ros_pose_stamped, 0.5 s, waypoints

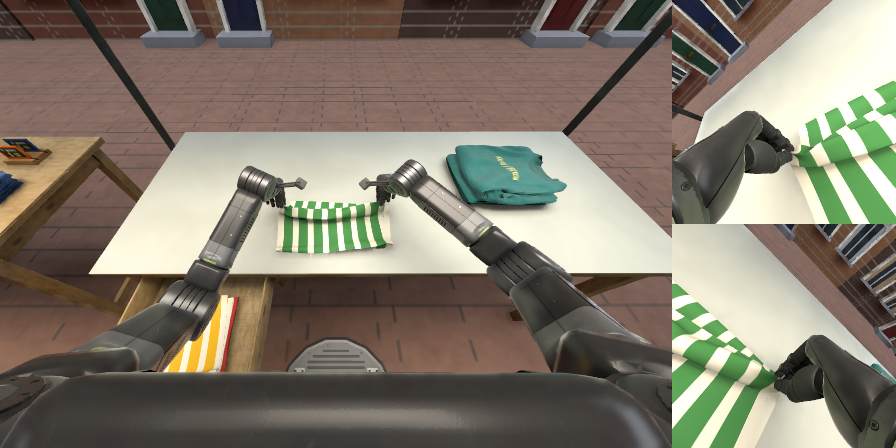R 582 -152 868, 0 0 -100, 100 9 0, 0, tips 14 38 125, 20 52 126, 3 50 126, -13 47 121, -28 49 109. L 564 185 869, 0 0 -100, -99 -11 0, 0, tips 15 -44 124, 22 -54 127, 4 -45 123, -12 -47 122, -28 -49 109. Base. Head 0 54. Camera 68 0 1446, 58 0 -81, 0 -100 0
right_pose: {position: {x: 0.5822, y: -0.1525, z: 0.8682}, orientation: {x: 0.673, y: 0.739, z: -0.002, w: 0.001}}
right_gripper: {position: 0.0000}
right_thumb: {thumb_x: 0.0142, thumb_y: 0.0378, thumb_z: 0.1249}
right_index: {index_x: 0.0202, index_y: 0.0516, index_z: 0.1259}
right_middle: {middle_x: 0.0026, middle_y: 0.0501, middle_z: 0.1261}
right_ring: {ring_x: -0.0127, ring_y: 0.0467, ring_z: 0.1212}
right_little: {little_x: -0.0278, little_y: 0.0489, little_z: 0.1091}
left_pose: {position: {x: 0.5643, y: 0.1854, z: 0.8694}, orientation: {x: 0.744, y: -0.668, z: -0.001, w: 0.001}}
left_gripper: {position: 0.0000}
left_thumb: {thumb_x: 0.0146, thumb_y: -0.0445, thumb_z: 0.1242}
left_index: {index_x: 0.0223, index_y: -0.0543, index_z: 0.1268}
left_middle: {middle_x: 0.0040, middle_y: -0.0448, middle_z: 0.1229}
left_ring: {ring_x: -0.0125, ring_y: -0.0472, ring_z: 0.1219}
left_little: {little_x: -0.0277, little_y: -0.0488, little_z: 0.1095}
base: {forward: 0.0000, left: 0.0000, turn_left: 0.000}
head: {pan: 0.001, tilt: 0.942}

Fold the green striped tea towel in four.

right_pose: {position: {x: 0.5566, y: -0.1544, z: 0.8911}, orientation: {x: 0.672, y: 0.741, z: -0.001, w: 0.000}}
right_thumb: {thumb_x: 0.0187, thumb_y: 0.0717, thumb_z: 0.1082}
right_index: {index_x: 0.0193, index_y: 0.0322, index_z: 0.1169}
right_middle: {middle_x: 0.0047, middle_y: 0.0399, middle_z: 0.1204}
right_ring: {ring_x: -0.0126, ring_y: 0.0475, ring_z: 0.1221}
right_little: {little_x: -0.0278, little_y: 0.0488, little_z: 0.1091}
left_pose: {position: {x: 0.5479, y: 0.1869, z: 0.8918}, orientation: {x: 0.744, y: -0.668, z: 0.000, w: 0.000}}
left_gripper: {position: 0.0004}
left_thumb: {thumb_x: 0.0189, thumb_y: -0.0750, thumb_z: 0.1081}
left_index: {index_x: 0.0192, index_y: -0.0330, index_z: 0.1178}
left_middle: {middle_x: 0.0045, middle_y: -0.0419, middle_z: 0.1213}
left_ring: {ring_x: -0.0125, ring_y: -0.0474, ring_z: 0.1218}
left_little: {little_x: -0.0278, little_y: -0.0487, little_z: 0.1094}
base: {forward: 0.0004, left: 0.0000, turn_left: 0.000}
head: {pan: -0.001, tilt: 0.941}
